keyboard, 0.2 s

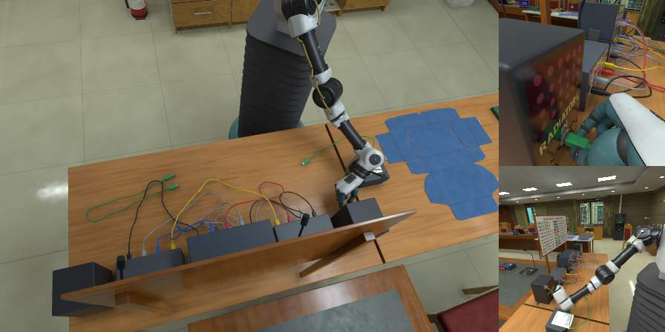R 488 1177 425, 8 83 -55, -94 -12 -31, 2, tips 14 35 123, 16 60 125, 6 45 63, -10 43 55, -22 42 51. Base. Camera 1231, 7 89 45, 100 -8 0

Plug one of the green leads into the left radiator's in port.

> s1 x2
